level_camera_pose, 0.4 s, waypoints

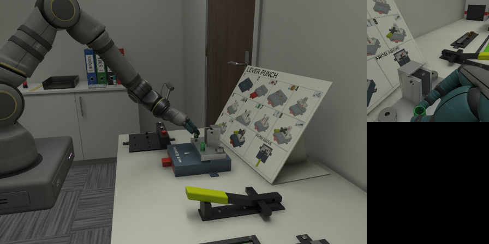R 34 295 816, 64 71 30, 43 0 -90, 4, tips 12 26 105, 13 49 106, 5 37 54. Base. Camera 385, 0 31 95, 100 1 0
R509574454564571530543500410004t500500500i500500500m500500500 B500500500

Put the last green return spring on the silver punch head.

R509574454564571530542500409000t501510497i501491497
